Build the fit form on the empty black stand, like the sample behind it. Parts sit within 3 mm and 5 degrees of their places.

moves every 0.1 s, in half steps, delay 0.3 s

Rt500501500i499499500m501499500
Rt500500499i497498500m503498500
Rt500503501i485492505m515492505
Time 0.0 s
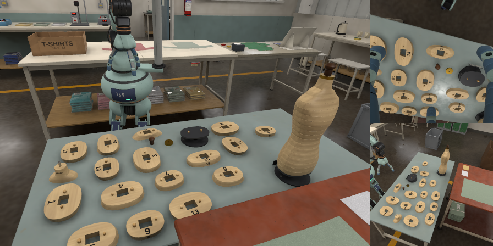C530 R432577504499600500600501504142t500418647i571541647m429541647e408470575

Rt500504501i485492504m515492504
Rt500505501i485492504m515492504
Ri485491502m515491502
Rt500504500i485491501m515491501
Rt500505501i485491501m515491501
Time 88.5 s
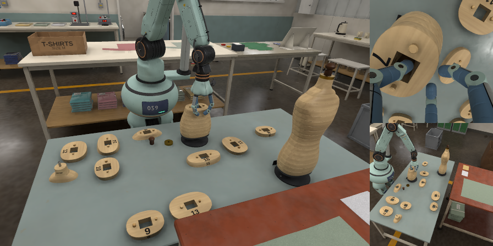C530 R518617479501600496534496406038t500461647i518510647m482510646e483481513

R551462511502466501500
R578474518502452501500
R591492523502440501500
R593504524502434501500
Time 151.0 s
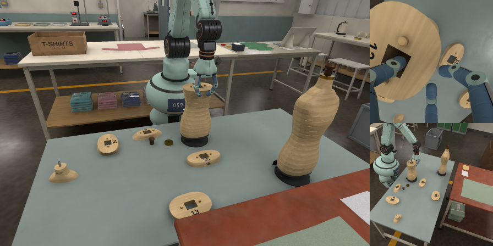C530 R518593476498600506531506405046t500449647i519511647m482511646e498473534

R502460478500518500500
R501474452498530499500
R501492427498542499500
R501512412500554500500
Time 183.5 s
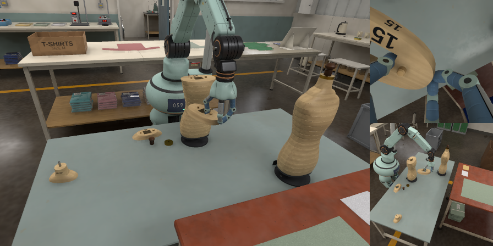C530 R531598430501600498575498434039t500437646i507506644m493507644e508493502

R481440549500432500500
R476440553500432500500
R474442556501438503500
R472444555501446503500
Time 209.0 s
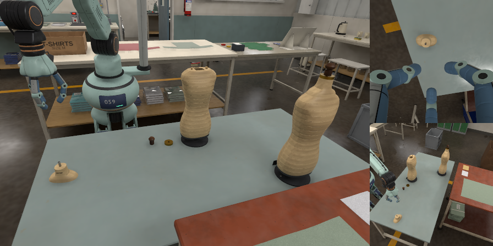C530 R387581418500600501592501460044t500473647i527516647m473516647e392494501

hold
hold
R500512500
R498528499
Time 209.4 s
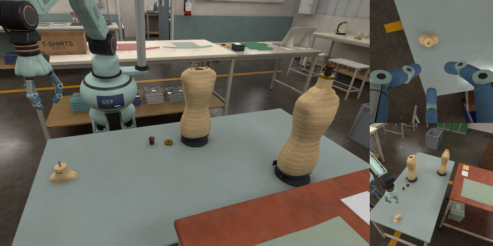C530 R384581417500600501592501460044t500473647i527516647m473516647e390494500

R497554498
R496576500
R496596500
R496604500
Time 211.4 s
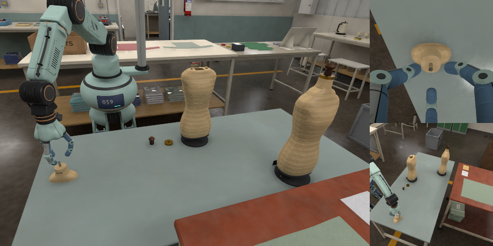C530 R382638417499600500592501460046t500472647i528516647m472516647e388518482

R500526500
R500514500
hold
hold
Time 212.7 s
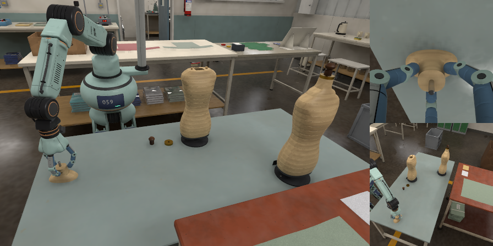C530 R382650416499600500592501460043t500471647i526515647m475514647e388527478

Rt500513496i484491493m513493494
Rt500513496i484491493m514493494
Rt500514495i482489492m516491493
Rt500511496i485491494m513493494
hold
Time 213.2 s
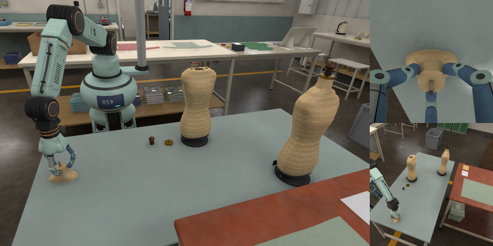C530 R382650416499600500592501460039t500473646i524514647m477513646e388527478

hold
Ri486490494
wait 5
R502490501
R504476505501502498500
R518458513501510498500
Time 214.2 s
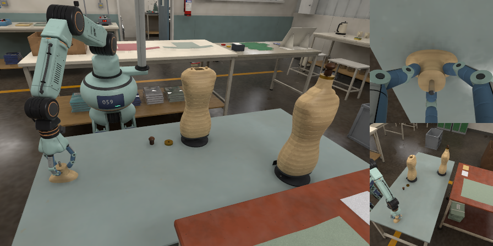C530 R382650416499600501592501460039t500473646i525514647m477514646e388527478

R529442522500516500500
R542426532500524500500t500513496i483489493m514491494
R549418538500530500500t500514495i482488491m516490492
R556416540500536500500t500516494i480487490m518489491
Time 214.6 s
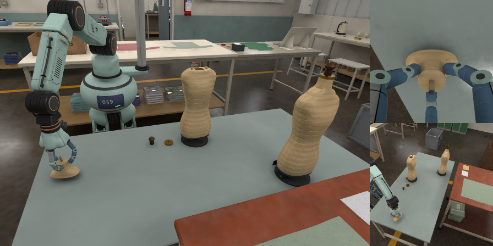C530 R384644418500600501590500456039t500473646i525514647m477514646e389523480

R557416541501540498500
R558418543501544498500
R559420542503546499500
R560422540503548499500
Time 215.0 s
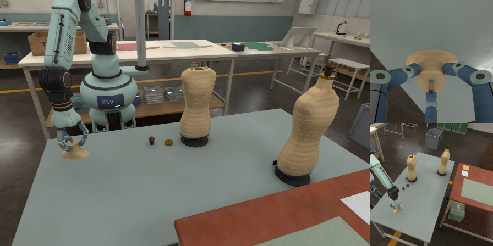C530 R395626426500600500577500436039t500473647i524514647m477513646e394507489

R561422543501552498500
R562422544501554498500
R563424542501554498500
R566426541503556499500
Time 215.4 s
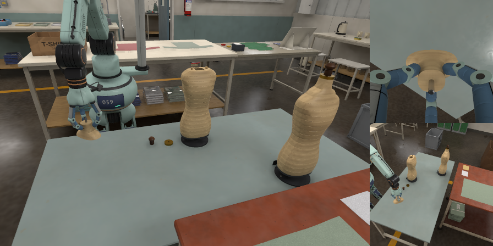C530 R408609435500600500549500413039t500473647i524514647m477513646e399494501

R569426545503560499500
R567430544501560498500
R570432543501560498500
R572434543501560498500
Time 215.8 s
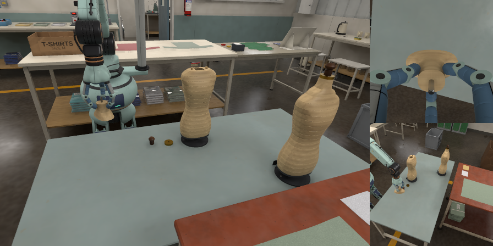C530 R422592445500600500509500400039t500473647i524514647m477513646e403484515

R575434542503562499500
R577436543503562499500
R579438544500562500500
R580444545500560500500
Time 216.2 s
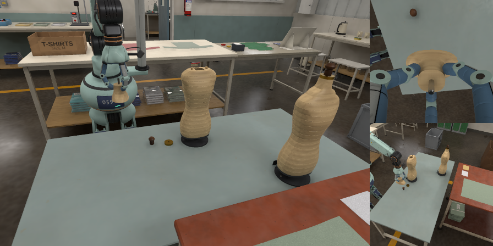C530 R438578454500600499465499406039t500473647i524514647m477513646e405479525

R583446544501558498500
R584450543503558499500
R587454542503556499500
R590458541501554498500
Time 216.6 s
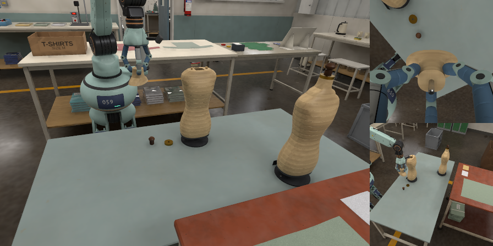C530 R455565464499600499427498431039t500473647i524514647m477513646e407476532

R591462542500552500500
R593466543502548501500
R594472541501544498500
R597478541501542498500
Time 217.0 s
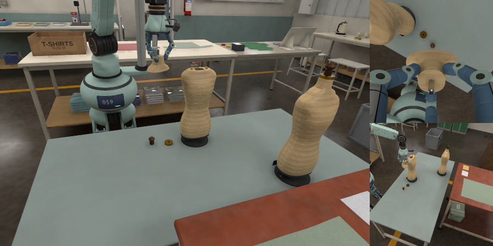C530 R472556471499600499408499462039t500473647i524514647m477513646e412477533

R597484541501540498500
R590494537500534500500
R581502532502528501500
R565514524501520498500i481486491m518490492
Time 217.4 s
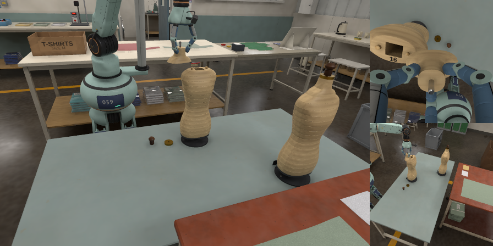C530 R495549482499600499400499499039t500473647i524514647m477513646e423482532

R547522518501514498500
R524520510501508498500
R511516504501506498500
R502510501
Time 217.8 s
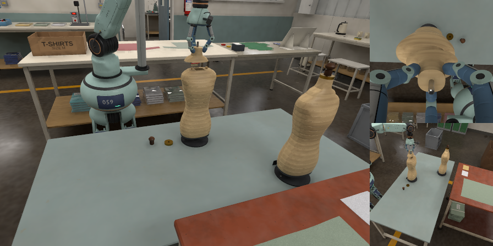C530 R511550488498600500402498518039t500473647i525513647m477513646e436489531

R500504500500500500500
hold
hold
hold
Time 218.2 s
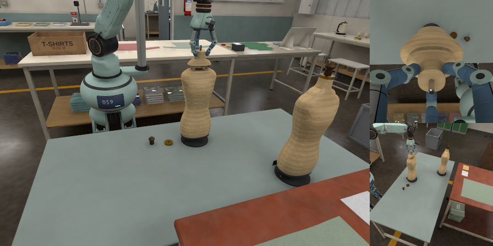C530 R514553489499600500402499522039t500473647i525513647m478513646e438490530

R498502499498500499500
R497508501497502498500
R499510502497502498500
R499510502498502499500
R500510500
R500510500
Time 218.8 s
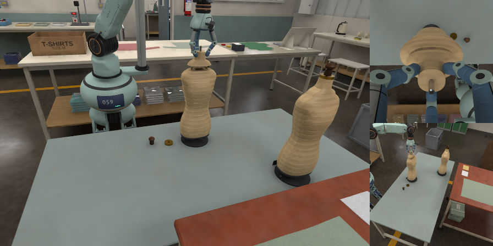C530 R514554489499600499402500522039t500473647i525513647m478513646e438490531

R500510500
R500510500i480487490m516489492
R500512500
R498510499
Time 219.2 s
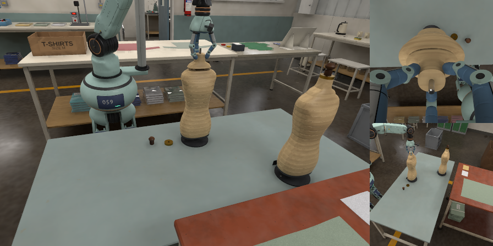C530 R514557489500600498403500523039t500473647i525513647m478513646e437489531

R498506499
hold
hold
Rt501513496i483489493m514491494
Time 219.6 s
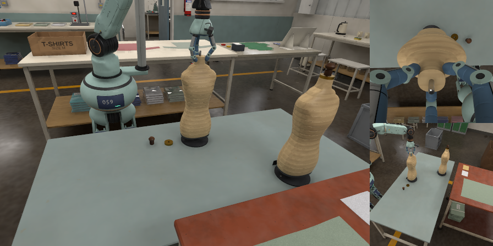C530 R514559489500600498403500523039t500473647i525513647m477513646e437489531

Rt501497502i498498501m499500502
Rt500472506i519511505m476513506
Rt500454502i538523502m464521504
Rt500459499i539524499m461524499
Rt500474495i526516495m471517494
Rt500487496i515509496
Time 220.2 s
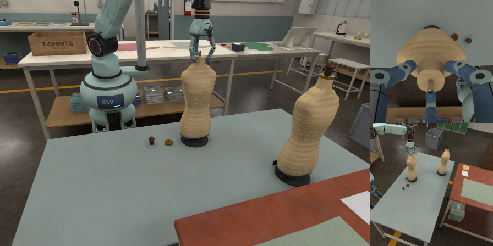C530 R513559489500600498403500523066t500456652i534518651m465519651e437489531

Rt500493497m493504497
Rt500495499
Rt500497499
R500496500t500510501i492495500m508495500
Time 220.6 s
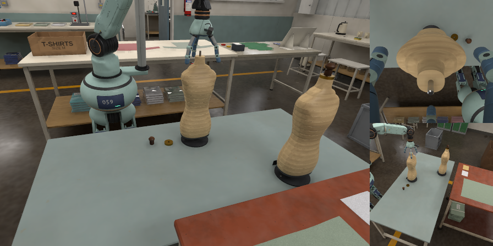C530 R513559489500600498403500523141t500421648i567539648m432539648e437489531

R500484500t500514500i489494500m510494500
R500470500m510495500
R499458502t500508499i492496499m509495499
R495456497t500506500i491495500m510495500
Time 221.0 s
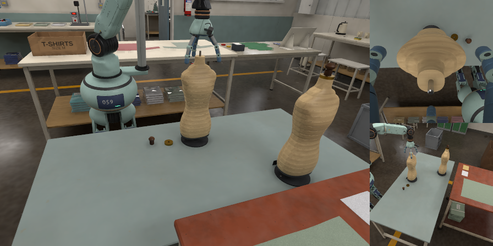C530 R513559489500600498403500523137t500423648i566538648m434538647e437489531

R481462484t500505500i491495500m510494500
R462476470t500506500i491494500m510494500
R438498456501502498500t500507500i491495500m510494500
R423520450501504498500t500508500i491495500m510494500
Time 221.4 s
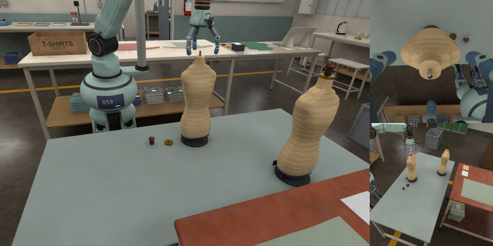C530 R513551489500600498403500523114t500434647i556533647m445532647e437489531

R418542454500506500500t500508500i490494500m510494497
R421562460502506501500t500508499i490494496m510494492
R426576468502506501500t500508500i490494492m511494488
R435584476501506498500t500508500i489494487m504498494
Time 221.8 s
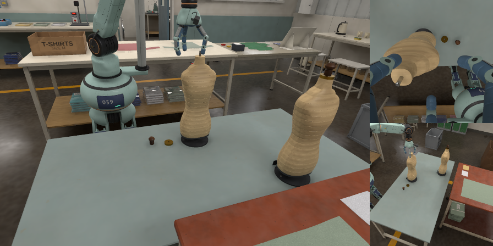C530 R501550480501600499403501524091t500442647i545526647m457525647e428485530

R442590484501506498500t500512494i496498494m504498494
R446594489502506501500t500512491i497498494
R451602492502506501500t500511489i498499497
R459602494503508499500t500505494
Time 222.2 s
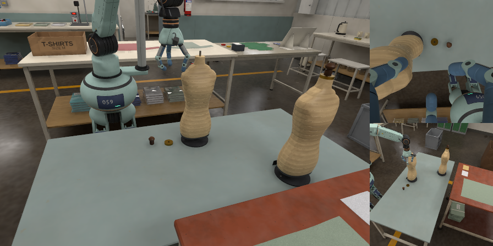C530 R483568473502600500404502529062t500453646i530517637m470518636e421482529

R466604499501508498500t500502497
R471608502500506500500t500502497m500500499
R479608504500506500500t500502500i498498498m503498498
R487610506503506499500t500498502i500500499m500500499
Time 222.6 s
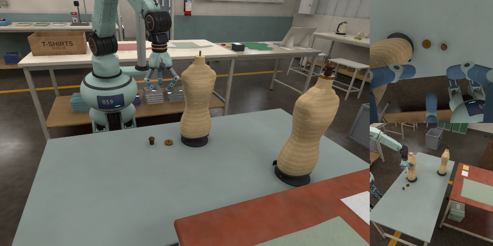C530 R473590472502600502406501534050t500466635i528516633m472516633e420483525

R497608510503506499500t500500499
R505610512501506498500
R517608515501506498500
R526600515501506498500t500501499m500500501
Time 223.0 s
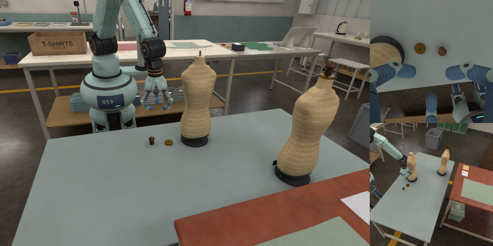C530 R469614473502600504408501538048t500466635i527516632m473516632e424490517

R532594517
R536578514498502499500
R531556511498502499500
R524540510501502498500
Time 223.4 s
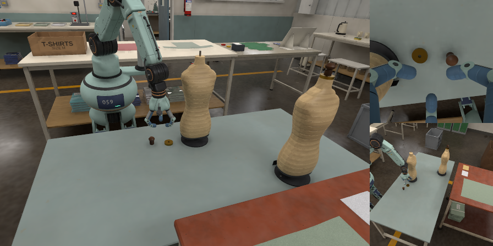C530 R472634476503600505409501542048t500468633i528516632m472516632e434502509

R520530509
R516522505
R508510502
hold
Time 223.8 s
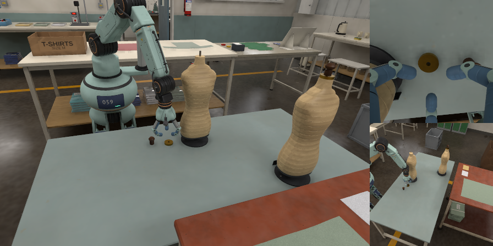C530 R479648478504600505410501543048t500468633i528516632m472516633e442512506

hold
hold
R500518500
R500536500500502500500
R500542500
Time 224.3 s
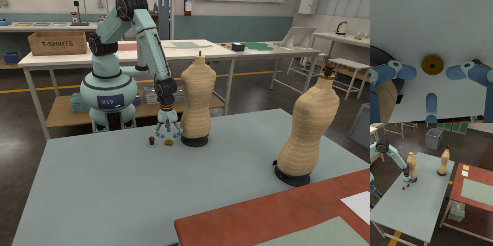C530 R481651479504600505410501543048t500468633i528516632m472516633e444515505

R500540500
R500532500
R500522500
R500512500
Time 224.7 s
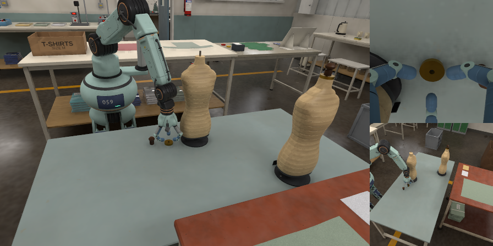C530 R481657479504600505410501544048t500468633i528516632m472516633e445519504

hold
hold
Rt500504500i496497501m504498500
hold
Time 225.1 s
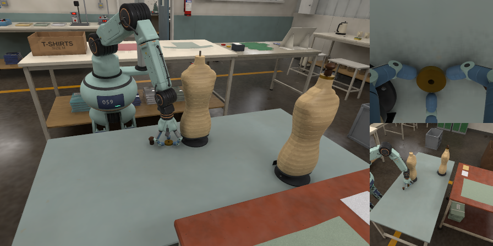C530 R481662479504600505410501544048t500468633i528516632m472516633e447523502

Ri496498500m505497500
Rt500505500i495498500m505497500
Rt500506500i495497500m505497500
Rt500501499i499499499m501499499
Rt500502498i496497497m505497497
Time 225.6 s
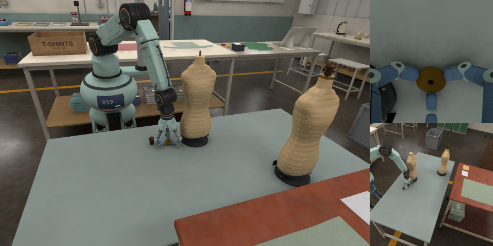C530 R481662479504600505410501544040t500472633i524514633m476514633e447523502

Rt500505497i492495495m508495495
Rt500507496i490495494m510494494
Rt500507497i491495495m509495495
hold
hold
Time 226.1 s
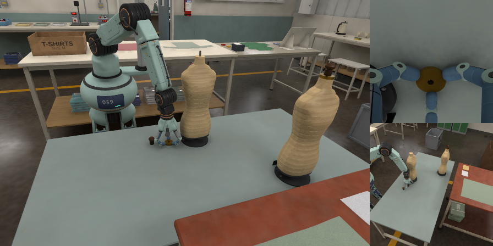C530 R481662479504600505410501544036t500473632i523513632m478513633e447523502

R498488499
R495472497500498500500
R491450492500496500500
R487432490500494500500
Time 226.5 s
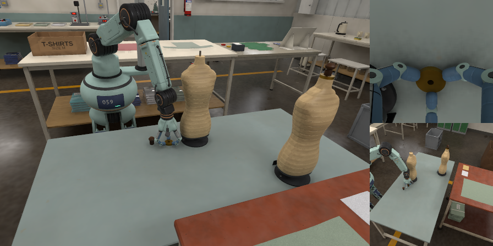C530 R481662479504600505410501544036t500474632i522513632m478513632e447523502

R489412484500494500500
R493402480500492500500
R500398477500488500500
R505398475502488501500
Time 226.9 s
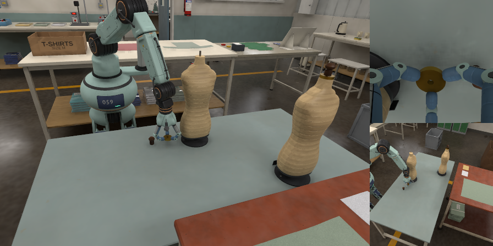C530 R480652478504600505409502542036t500474632i522513632m478513632e443515504

R511398474502488501500
R516400472500486500500
R522398471500484500500
R525402473502484501500
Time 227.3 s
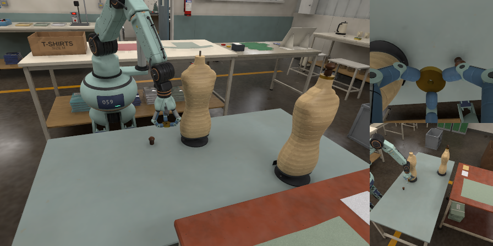C530 R479630473504600505406502535036t500474632i522513632m478513632e435503509

R527404474502484501500
R531402474500484500500
R535402476500484500500
R536404479500484500500m508493495
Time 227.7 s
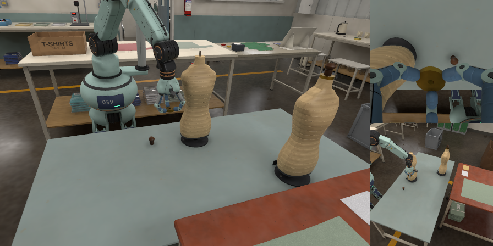C530 R483611467503600506403502525035t500474632i522513632m479513632e431496514

R536404482500484500500
R539404486500484500500
R542404495500484500500
R545406506500484500500
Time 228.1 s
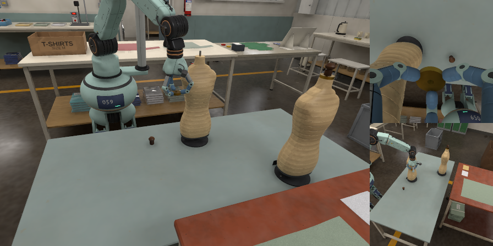C530 R491587461502600506401501512035t500474633i522513632m479513632e431495515

R546410520500486500500
R545418538500486500500
R543426558501486498500
R538442573503488499500
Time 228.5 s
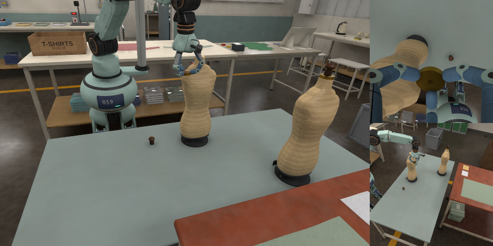C530 R499565460501600506400501500035t500474633i522513632m479513632e435498515

R531462581502492501500
R526478582500492500500
R517494570500494500500
R511504553
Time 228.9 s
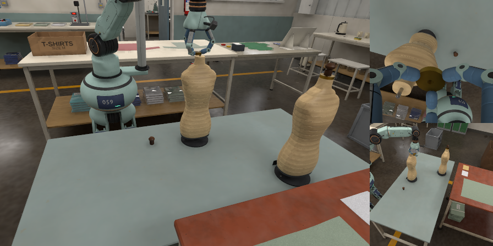C530 R508551469501600507400502491035t500474633i522513632m479513632e440498520

R505510531
R503510515501498498500
R500506507
hold
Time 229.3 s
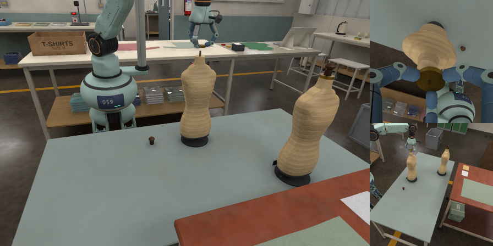C530 R513548487500600507401501486035t500474633i522513632m479513632e439492528

hold
hold
R500502500503500502500
R501506498508500507500
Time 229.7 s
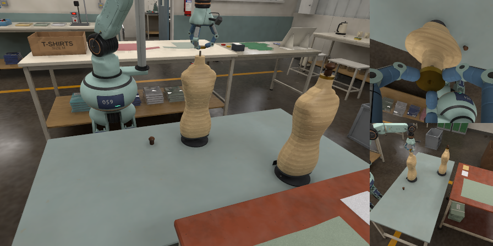C530 R513549489501600507401502485035t500474633i522513632m479513632e438491529

R501510498509500508500
R501512498509500505500t500507496i493494496m507493495
R500510500
R500510500
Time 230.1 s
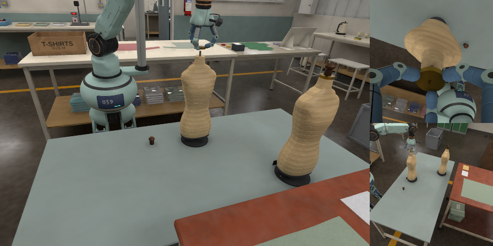C530 R513550489499600510401500485035t500474633i522513632m479513632e440493528

R500510500
R500510500
R500510500
R500510500
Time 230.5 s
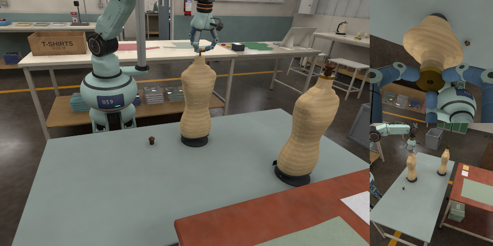C530 R513552489497599513401499485035t500473633i522513632m478513632e442495526

R500510500
R500510500
R500510500
R498510499
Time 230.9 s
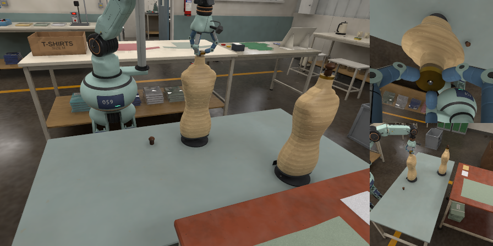C530 R513555489497599513401499485035t500473633i522513632m478513632e442495526

R498506499
R500502500
hold
hold
